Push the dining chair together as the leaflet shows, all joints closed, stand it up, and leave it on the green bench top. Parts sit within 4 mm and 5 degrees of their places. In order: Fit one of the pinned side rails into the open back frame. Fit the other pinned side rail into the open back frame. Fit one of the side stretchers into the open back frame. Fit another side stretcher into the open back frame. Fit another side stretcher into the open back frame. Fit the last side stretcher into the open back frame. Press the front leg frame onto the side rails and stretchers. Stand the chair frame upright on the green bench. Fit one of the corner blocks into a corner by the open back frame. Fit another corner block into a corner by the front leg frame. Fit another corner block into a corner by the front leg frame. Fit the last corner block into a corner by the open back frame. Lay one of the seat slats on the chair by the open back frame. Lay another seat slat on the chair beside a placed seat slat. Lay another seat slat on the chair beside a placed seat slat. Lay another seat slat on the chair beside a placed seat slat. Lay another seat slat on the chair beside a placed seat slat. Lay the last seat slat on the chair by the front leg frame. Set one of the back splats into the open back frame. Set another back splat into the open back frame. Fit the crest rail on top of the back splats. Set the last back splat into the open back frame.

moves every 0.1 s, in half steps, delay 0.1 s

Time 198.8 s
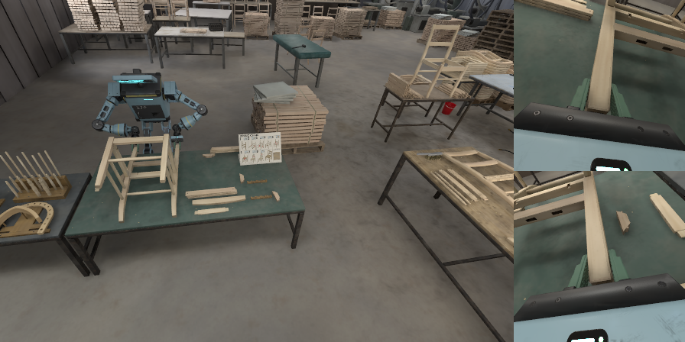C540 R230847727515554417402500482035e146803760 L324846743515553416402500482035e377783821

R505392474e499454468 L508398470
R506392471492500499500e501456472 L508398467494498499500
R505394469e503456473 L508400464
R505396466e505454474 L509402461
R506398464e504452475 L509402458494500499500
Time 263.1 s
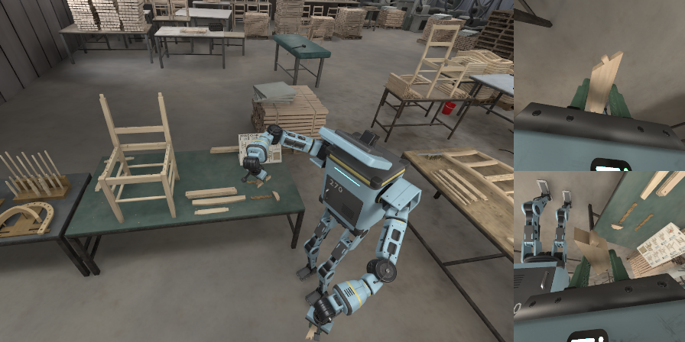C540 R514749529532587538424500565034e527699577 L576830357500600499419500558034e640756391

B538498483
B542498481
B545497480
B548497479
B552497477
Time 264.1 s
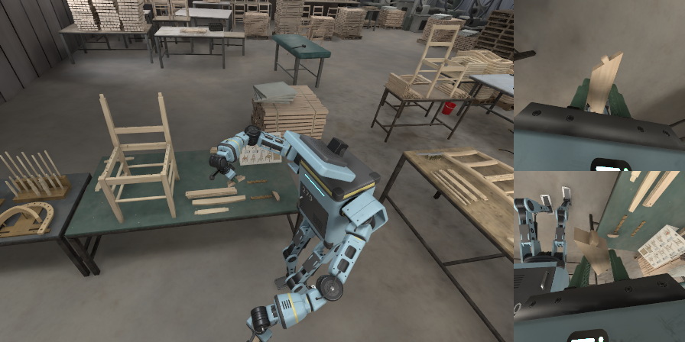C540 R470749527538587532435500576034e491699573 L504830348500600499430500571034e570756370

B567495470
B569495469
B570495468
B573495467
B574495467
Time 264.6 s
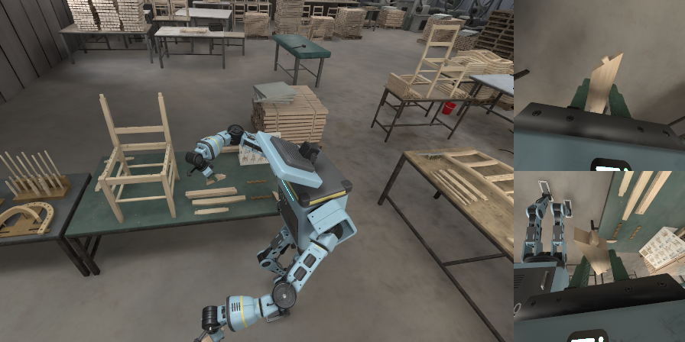C540 R440749531542587528445500583034e465699574 L452830349500600499438500579034e520756363

B575495467
B575495467
B577494466
B577494465
B576495466
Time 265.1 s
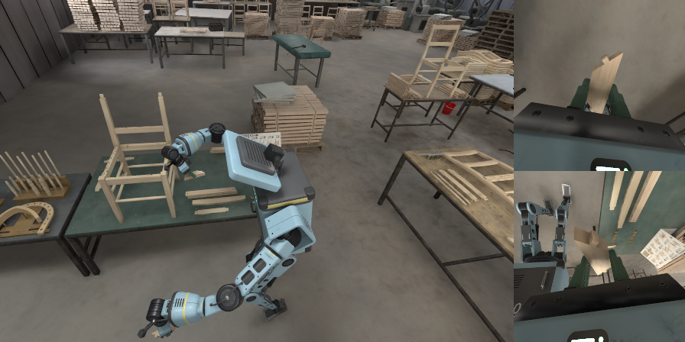C540 R407749538545587522456500590034e438699578 L396830356500600500449500586034e465756362

B576495466
B576495466
B576494466
B575494466
B573495467
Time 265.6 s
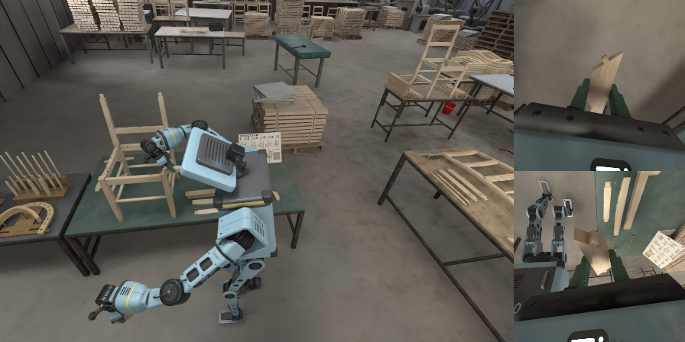C540 R375750550547587517467500595034e411699586 L342830371500600500460500592034e411756368

B572495468
B570495469
B568495469
B567496470
B565496471
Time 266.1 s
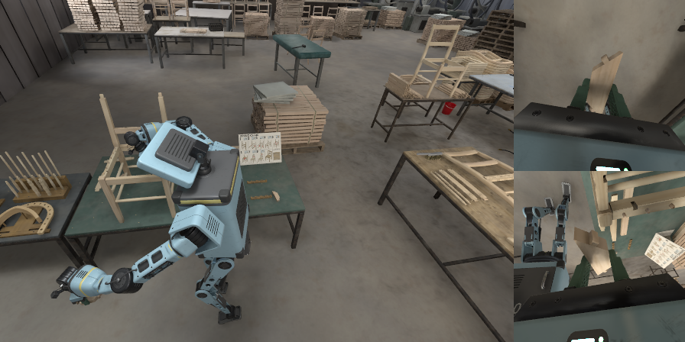C540 R348750565549587511479500598034e388699596 L293830391500600500471500596034e362756379

B562496472
B560496473
B557497475
B553497476
B550497477
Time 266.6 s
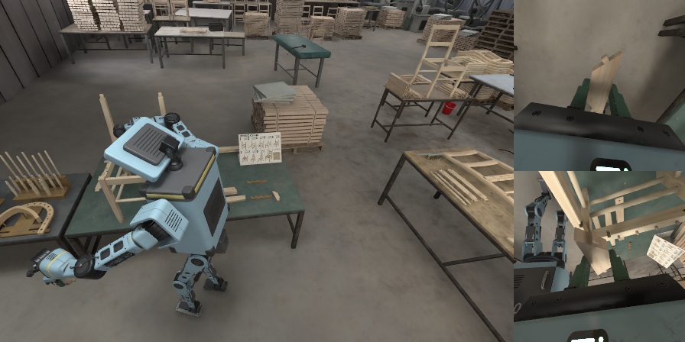C540 R326750580550587506489500599034e369699606 L253830412500600500481500598034e322756393

B547497479
B544497481
B541498482
B536498484
B533498485
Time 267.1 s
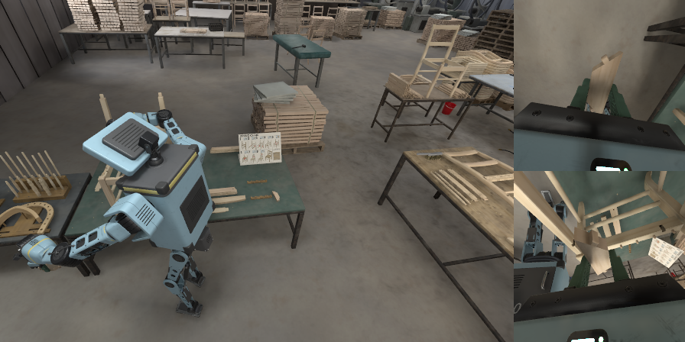C540 R310750593550586502496500600034e356699615 L226830431500600500488500599034e294756406

B529499487
B525499489
B521499491
B517499493
B512499494
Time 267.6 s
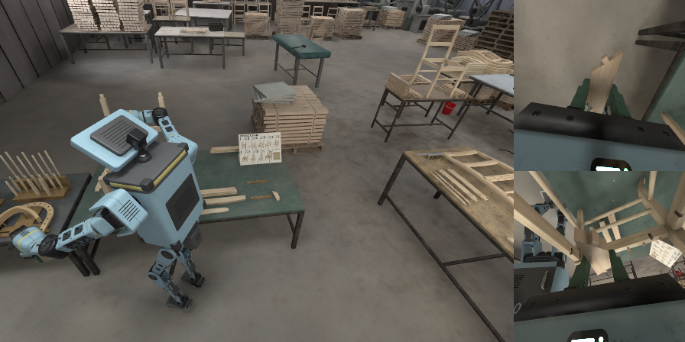C540 R302750600550586500501500600034e349699620 L211830442500600500493500600034e279756414

B508500496
hold
hold
hold
hold
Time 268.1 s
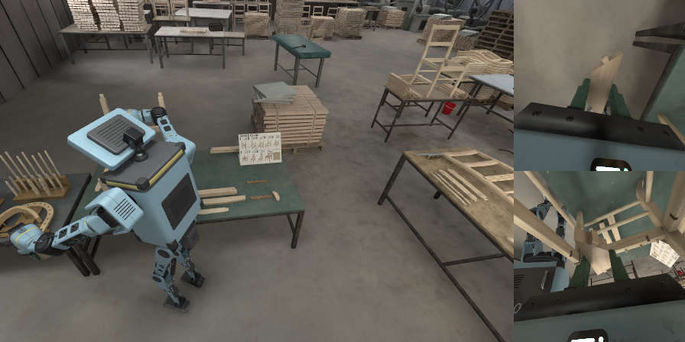C540 R300750602550587499501500600034e348699621 L208830444500600500494500600034e277756415

hold
hold
hold
hold
R496500495500512500500e500492497
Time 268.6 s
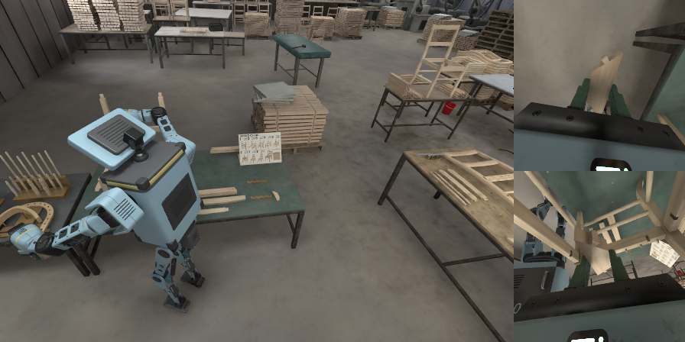C540 R300750602550587499501500600034e348699621 L208830444499600500494500600034e277756415

R491502492500526500500e499484496
R490502490498532501500e500488497
R490502490498532501500
R490500490500534503500
R491504487498538501500
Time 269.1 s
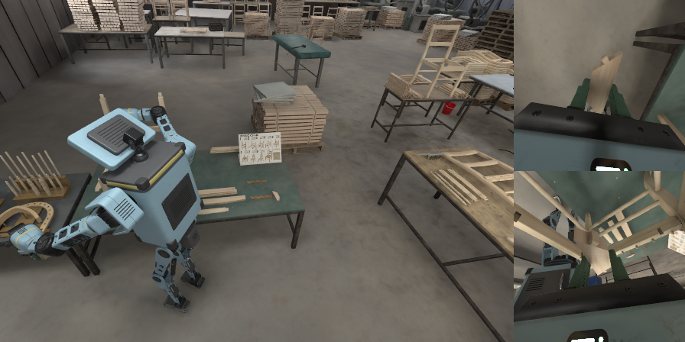C540 R298750600548587487525500597034e348698621 L207830444499600500494500600034e276756415

R489504488498540501500
R489502488498538501500
R489502488498538501500e509500506
R487502489498540501500e509498506
R487502489498540501500e513500508
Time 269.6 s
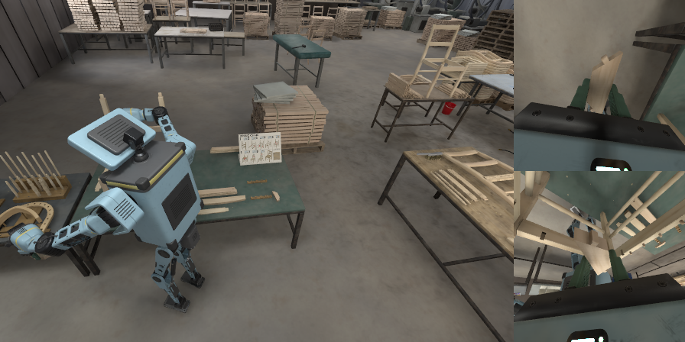C540 R295751596539587471558501581034e351699622 L208830445499600500494500600034e277756415

R487504489498538501500
R487504489498538501500
R486504488497540500500
R487504489497540500500
R486504491498540501500
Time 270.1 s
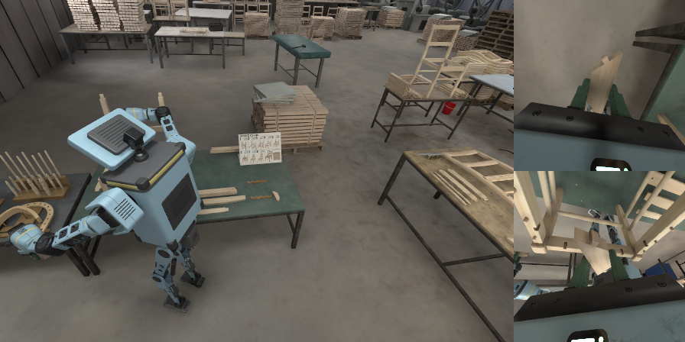C540 R292752593525587457584502555034e355700625 L208830444499600500494500600034e276756415

R486502491498538501500
R486502491498540501500
R486504491497540500500
R487504492497538500500
R487504492500538500500
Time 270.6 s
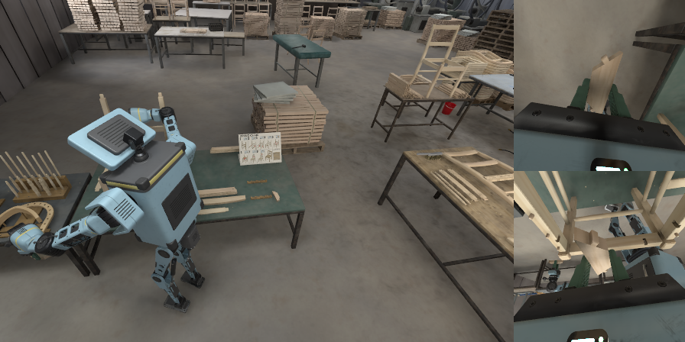C540 R288753591508586450598503521034e361702628 L208830444499600500494500600034e276756415

R485504493500540500500
R485504493497540500500e522496506
R485504493497538500500e521494505
R485502493498538501500e522498506
R485504493498540501500e519498506
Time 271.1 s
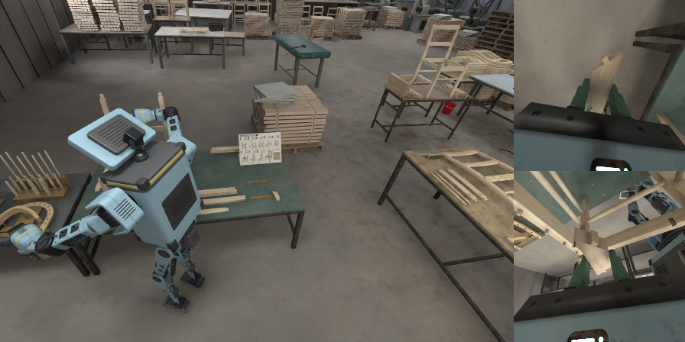C540 R284754589490586450599503485034e366702629 L208830445499600500494500600034e277756415

R486506495497540500500
R486502495498540501500
R486504495497538500500
R486506495497538500500
R486506495499540498500
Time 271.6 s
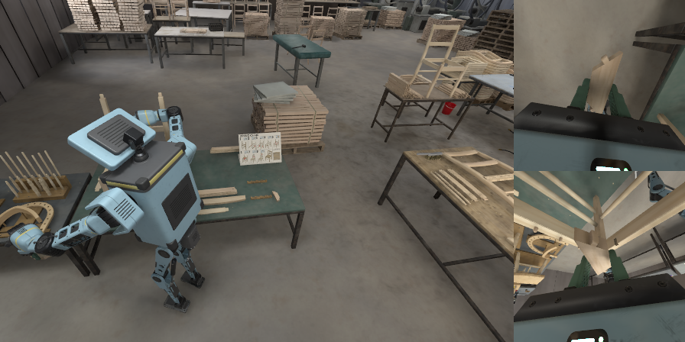C540 R280756588472585455587502450034e370701630 L208830444499600500494500600034e276756415

R486504495499540498500e506486498
R488504497497538500500e506486498
R488504497498540501500e502484496
R488506497499540498500
R486504495499540498500
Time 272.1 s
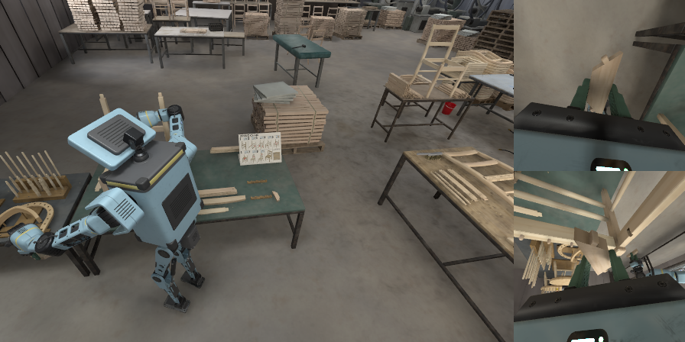C540 R276757587458585468562501422034e371698630 L208830445500600500494500600034e277756415

R488506497499538498500e494498499
R489506498497538500500e490510500
R489506498497540500500e489504498
R489504498497540500500e482492493
R490504497499540498500
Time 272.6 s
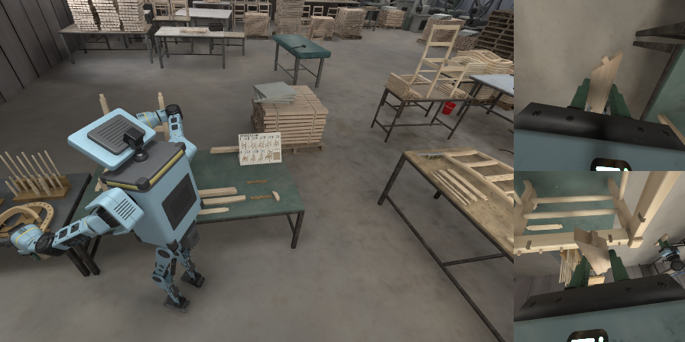C540 R273759586450585484531500405034e368697629 L208830445499600500494500600034e277756415

R490508497499540498500
R489504498500540500500
R489506498497540500500
R490506497497540500500
R492506499499540498500e467484482
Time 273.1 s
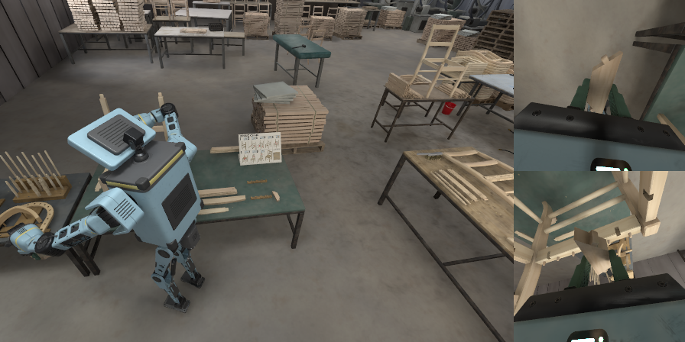C540 R270760586448585502494499400034e360694626 L208830444499600500494500600034e276756415

R492506499499540498500
R492506499499540498500
R492508499499540498500
R492504499499538498500
R490504497499538498500e460488472
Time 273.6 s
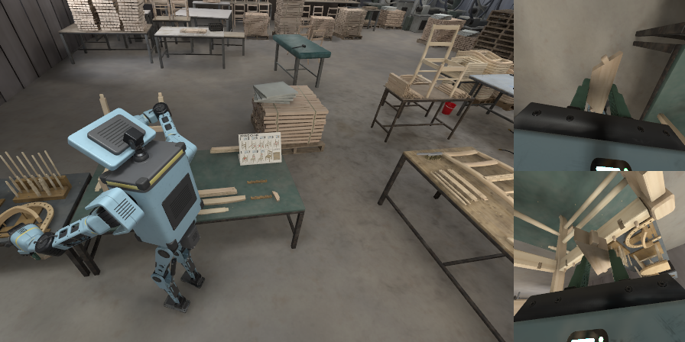C540 R268762585453586520458499409034e350692620 L208830445500600500494500600034e277756415

R492506496499540498500e459488471
R493506498500540500500e460492470
R493506498500540500500
R493502498500540500500
R493508498499538498500
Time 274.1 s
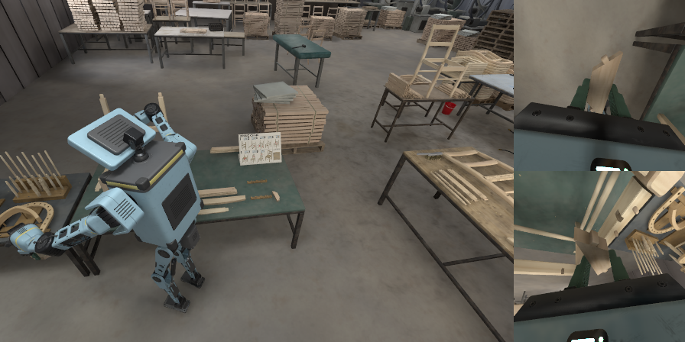C540 R266763584464586536428498431034e340690612 L207830444499600500494500600034e277756416

R492506496499538498500
R492504496499538498500
R495504496500538500500e465498466
R495506496502538499500
R494504495502536499500
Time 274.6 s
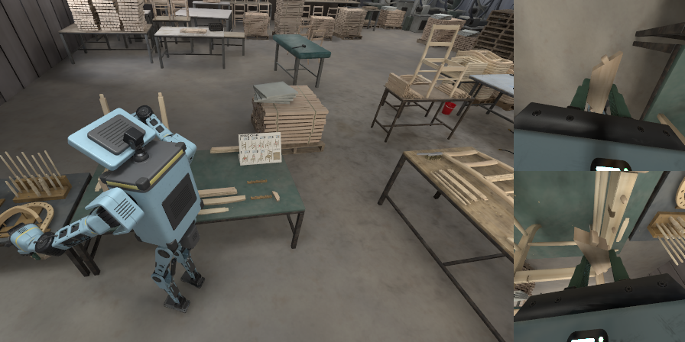C540 R264765584479586546408499460034e330691604 L208830445500600500494500600034e276756415

R492504496499534498500
R492504496499532498500
R494504495500528500500
R495502496500516500500
hold
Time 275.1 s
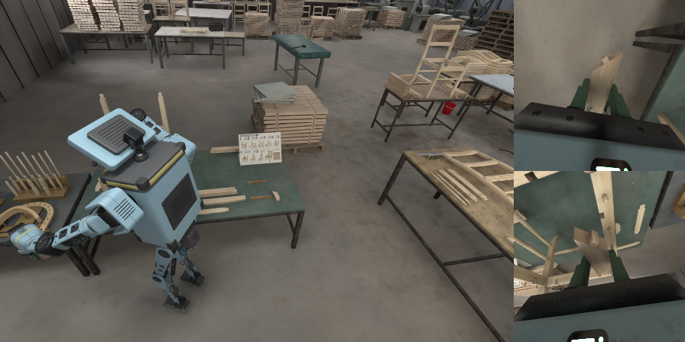C540 R262766582494587550401500488034e324693598 L208830445499600500494500600034e276756415

R501500502500500500500
R503500500
hold
B500500499
B505504492
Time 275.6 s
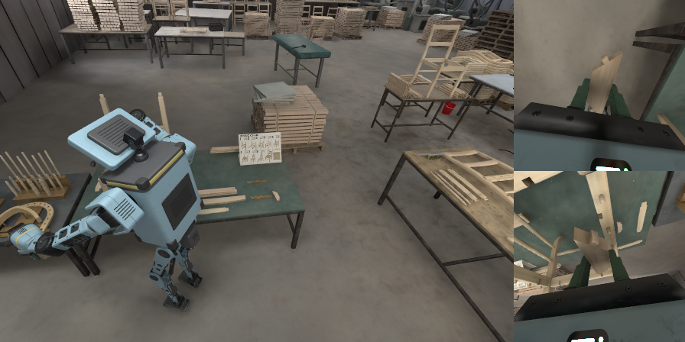C540 R262766582495587550401500489034e325693598 L208830445499600500494500600034e276756415

B515511479
B526518464
R489504498 B535524452
B541528443
B544530437
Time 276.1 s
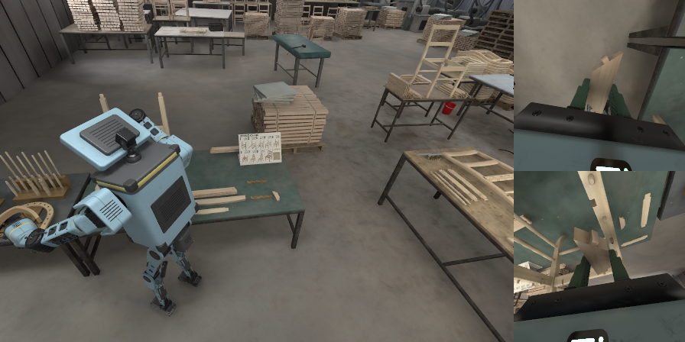C540 R260766590500587550400500500034e323693599 L190830460499600500505500600034e250756425

B545530437
B542528441
B536525449
B528520459
B518513473
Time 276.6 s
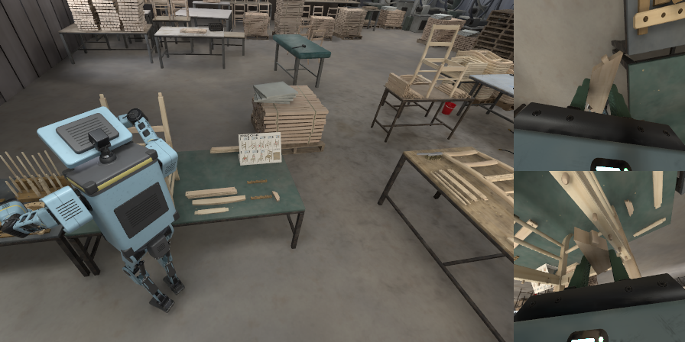C540 R257766606511587549402500522034e322693601 L161831494500600500527500596034e215756445

B508505488
B506504492
B514509485
B526516471
B537523459
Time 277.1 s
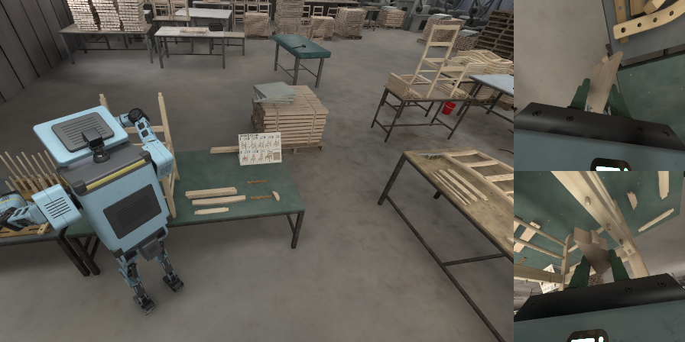C540 R259765611513587548404499528034e321693602 L155829505499600500533500594034e203756454

B546528450
B551530444
B552530442
B550529445
B545527451
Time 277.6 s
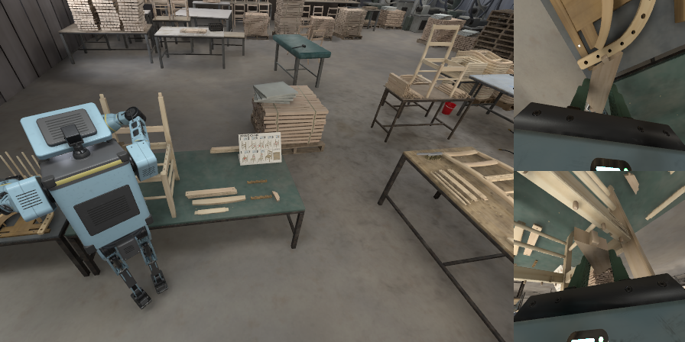C540 R255766628523587544411500546034e315693607 L132830545500600500551500586034e170756485

B537522458
B526516469
B515509482
hold
hold
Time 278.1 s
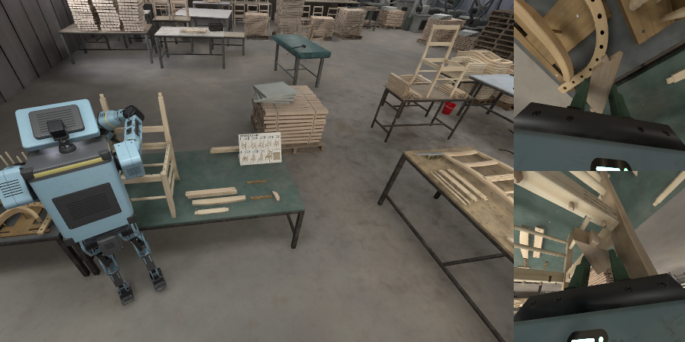C540 R254766639529587541418500557034e312693610 L123830571500600500561500580034e156756503

hold
hold
hold
hold
hold
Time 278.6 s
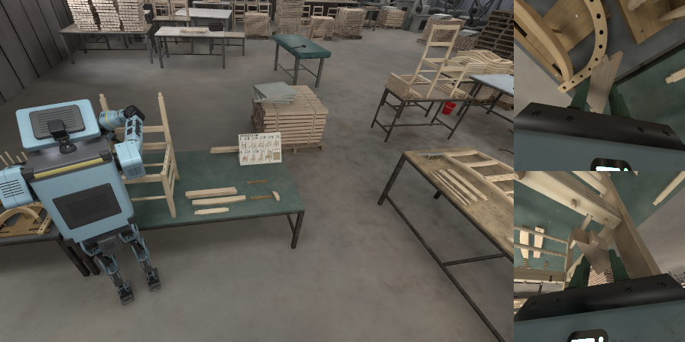C540 R255766639528587541417500556034e313693610 L124830570499600500560500580034e157756503

hold
R507508500500502500500
R513520501
R510530500500502500500
R503532500
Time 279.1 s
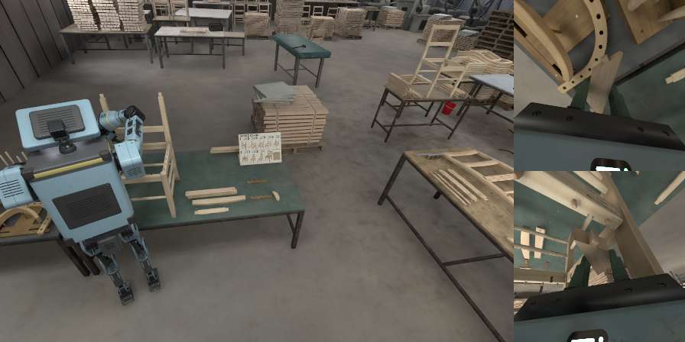C540 R257769639529587541418500557034e313695611 L124830570499600500560500580034e157756503

R500520500
hold
R500500500
hold
hold
R500504500499500498500
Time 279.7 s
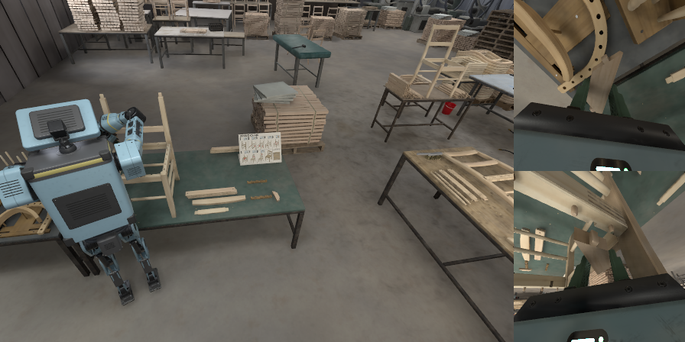C540 R257772639529587541418500558034e313697611 L124830570499600500560500580034e157756503

R500508500499500496500
R500512500
R500512500
R500512500
R500510500
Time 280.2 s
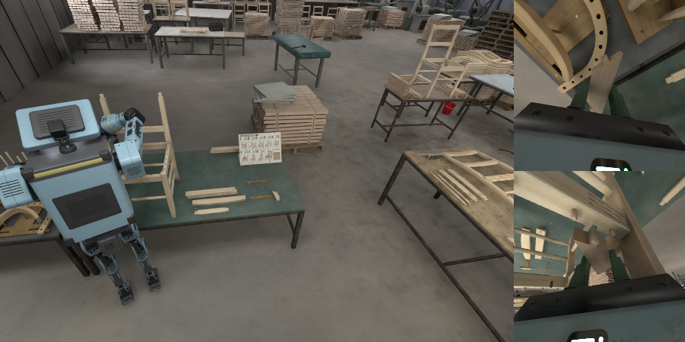C540 R257775639530586540418502558034e312698611 L124830570499600500560500580034e157756503

R500510500
R500508500
R502508499
R502506499
R500508500
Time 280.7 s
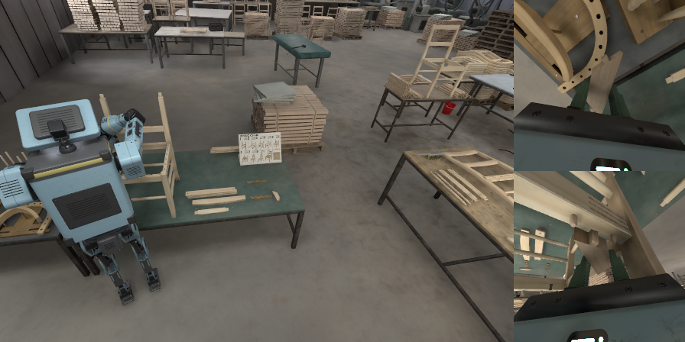C540 R257777639530586540418502558034e311700611 L124830570499600500560500580034e157756503

R500510500
R500512500
R500510500
R500510500
R500510500
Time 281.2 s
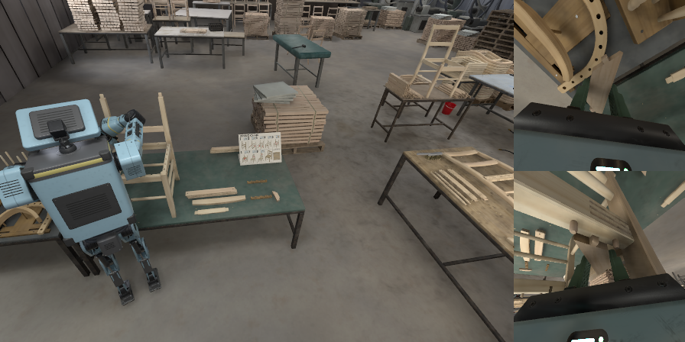C540 R257780639530586540418502558034e311701612 L124830570499600500560500580034e157756503

R500508500
hold
hold
hold
R500498500500500500510
R500500500500500500509
